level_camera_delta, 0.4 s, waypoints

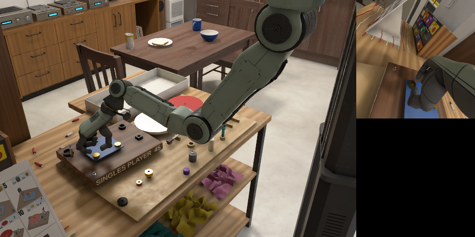R -308 774 1042, 0 100 0, -92 0 -38, 16, tips 22 32 128, 23 81 130, 8 52 90, -14 48 80. Base. Camera 869, 0 52 86, 100 0 0

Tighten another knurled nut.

R498500497499492500499i501500500m500500500r500500500 B500500500
